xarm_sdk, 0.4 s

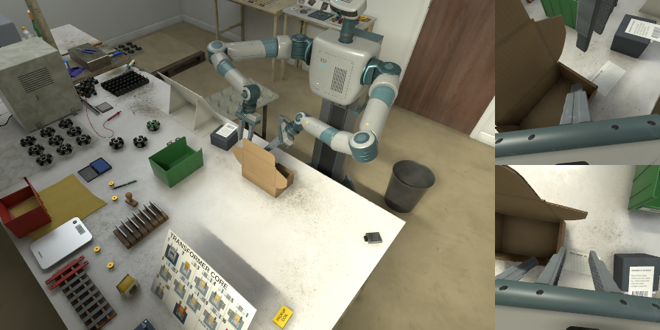R 553 -207 952, 20 1 -98, -2 -100 -1, 48. L 515 -102 914, 44 -51 -74, -74 -67 2, 0. Base. Camera 1480 620 2015, -53 -47 -71, -65 76 -1
right.set_servo_cartesian([552.9, -207.4, 952.2, -179.4, -11.4, -1.4])
right.set_gripper_position(321)
left.set_servo_cartesian([514.8, -101.6, 913.8, 178.3, -42.1, -46.9])
left.set_gripper_position(0)
base.move(0.0, 0.0, 0.0)

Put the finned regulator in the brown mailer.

right.set_servo_cartesian([544.4, -290.5, 1022.1, -179.5, -13.0, -1.3])
right.set_gripper_position(461)
left.set_servo_cartesian([517.9, -26.7, 913.5, 177.4, -36.2, -27.7])
